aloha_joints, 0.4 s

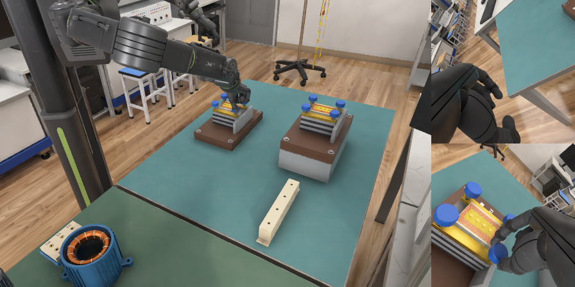R joints 96 56 -122 108 82 -26 4, 497 -182 111, -1 1 -100, 65 76 0, 0, tips 1 31 104, 24 51 106, 6 37 59, -8 34 54, -18 32 49. L joints 102 82 -115 125 65 -44 30, 453 289 181, 0 0 -100, -93 38 0, 16, tips 14 -20 90, 14 -59 92, 5 -36 62, -8 -34 55, -18 -33 50. Torso joints 739. Base. Camera 354 -1074 617, 7 81 -58, 99 -11 -3
[1.784, 1.438, -2.013, 2.187, 1.140, -0.774, 0.529, 0.20, 0.014, -0.020, 0.090, 0.014, -0.059, 0.092, 0.005, -0.036, 0.062, -0.008, -0.034, 0.055, -0.018, -0.033, 0.050, 1.672, 0.981, -2.131, 1.881, 1.436, -0.453, 0.070, 0.00, 0.001, 0.031, 0.104, 0.024, 0.051, 0.106, 0.006, 0.037, 0.059, -0.008, 0.034, 0.054, -0.018, 0.032, 0.049, 0.739, 0.000, 0.000, 0.000]

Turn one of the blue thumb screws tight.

[1.784, 1.436, -2.013, 2.187, 1.140, -0.774, 0.530, 0.19, 0.014, -0.019, 0.090, 0.014, -0.059, 0.092, 0.006, -0.036, 0.062, -0.008, -0.034, 0.055, -0.018, -0.033, 0.049, 1.671, 0.980, -2.131, 1.879, 1.439, -0.452, 0.066, 0.00, 0.016, 0.042, 0.100, 0.016, 0.037, 0.099, 0.006, 0.037, 0.059, -0.008, 0.034, 0.053, -0.018, 0.032, 0.049, 0.739, 0.000, 0.000, 0.000]
